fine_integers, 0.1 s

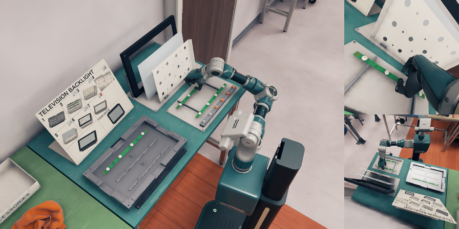R 426 -422 42, 5 -1 -100, 98 -17 5, 11, tips 17 29 106, 17 65 108, 6 44 74, -10 40 66, -21 39 60. Base. Camera 29 692 1205, 27 -59 -76, -91 -42 -1
42570,-42156,4167,23725,19989,495,1071,1728,2866,10646,1743,6512,10791,642,4362,7403,-1019,4003,6608,-2114,3934,5969,0,0,0

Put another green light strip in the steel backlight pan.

42622,-42187,3809,23726,19989,506,1110,1730,2859,10647,1698,6558,10793,640,4366,7418,-1002,4002,6586,-2148,3930,5920,0,-10,0
